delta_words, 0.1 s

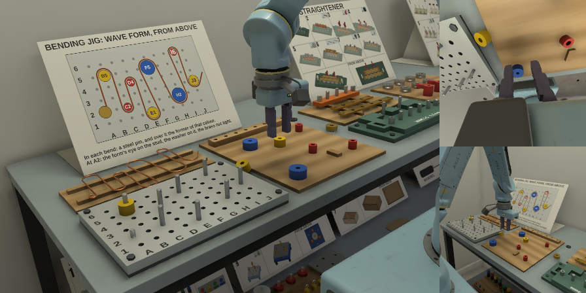R 87 283 786, 1 100 0, 80 0 60, 28. Camera 368, -2 37 93, 100 6 0

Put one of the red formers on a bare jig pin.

R right 42 away 28 tipaway 0
